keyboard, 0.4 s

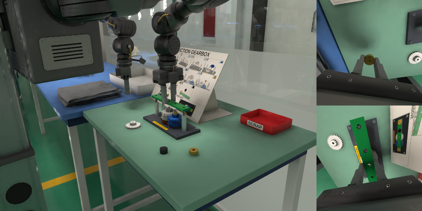R 28 310 938, 0 100 0, 85 0 53, 30. L -160 326 1145, 0 100 0, 14 0 -99, 28. Base. Camera 1220, -2 33 94, 100 5 0

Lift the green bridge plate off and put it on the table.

R> a35 r26 s34 x29 L> x28
